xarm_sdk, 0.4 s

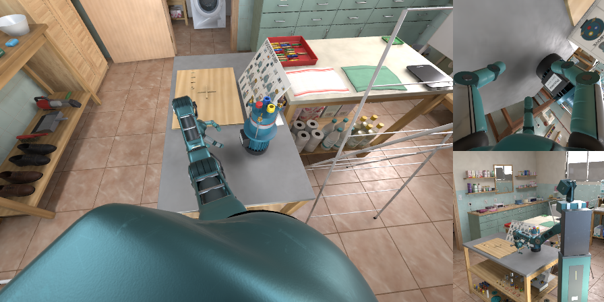R 453 352 87, 46 -49 -74, 51 -54 67, 89, tips 0 -53 153, 46 26 153, -46 26 153. Base. Head 34 57. Camera 88 40 734, 45 31 -84, 56 -83 0
arm.set_servo_cartesian([452.6, 352.0, 87.2, 137.9, 0.3, 43.2])
arm.set_gripper_position(513)
arm.move_thumb(0.0, -53.2, 152.6)
arm.move_index(45.8, 26.4, 152.9)
arm.move_middle(-45.6, 26.3, 152.6)
base.move(0.0, 0.0, 0.0)
head.move(34.4, 57.2)

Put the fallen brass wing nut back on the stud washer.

finish()
